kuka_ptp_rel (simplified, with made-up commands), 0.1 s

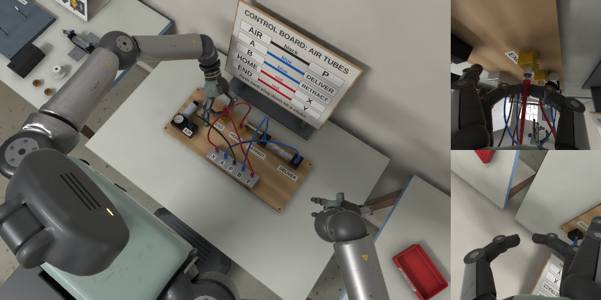R joints 96 81 -102 133 -75 -37 12, 483 -418 244, 52 -24 -82, -45 74 -50, 18, tips 0 -18 129, 23 102 130, 0 17 131, -23 101 131. L joints 83 19 -125 53 -44 57 -70, 563 105 74, -36 -56 -74, 87 -49 -5, 7, tips 0 14 128, 23 -78 145, 0 -11 130, -23 -77 145. Torso joints 878. Base. Camera 177 -206 1182, 23 19 -95, 60 -80 -1

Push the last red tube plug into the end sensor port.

R: GRIP(18.3)
L: PTP_REL {A1 -0.38, A2 -0.28, A3 -0.19, A4 -0.61, A5 0.24, A6 0.20, A7 -0.10}
L: GRIP(0.0)
